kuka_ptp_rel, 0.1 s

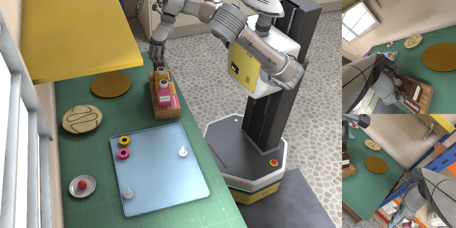R joints 83 119 -48 112 -70 82 -158, 407 -419 1064, 0 0 -100, 100 0 0, 104, tips 9 -10 133, 25 112 135, 7 113 135, -11 113 131. L joints 135 23 -87 103 107 -96 136, 494 -135 996, -1 -1 -100, -81 -59 1, 48, tips 13 -19 134, 25 -82 135, 6 -83 136, -11 -83 131. Torso joints 481. Base. Camera 960 938 1815, -31 -63 -71, -90 44 0

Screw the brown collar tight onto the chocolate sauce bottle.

R: PTP_REL {A1 -0.01, A2 0.04, A3 -0.04, A4 -0.01, A5 0.03, A6 -0.05, A7 -0.05}
L: GRIP(47.8)
